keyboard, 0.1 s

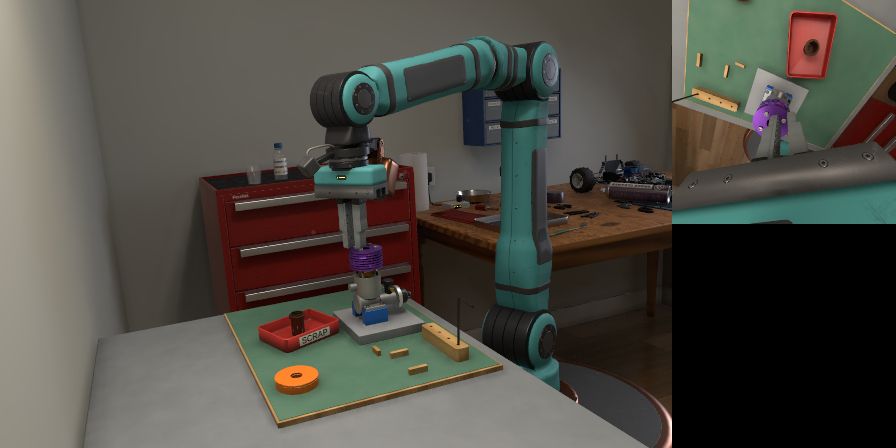R 13 215 898, 0 100 0, -83 0 56, 11. Camera 372, -2 20 98, 100 8 0

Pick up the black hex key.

> d1 r5 s1 z9
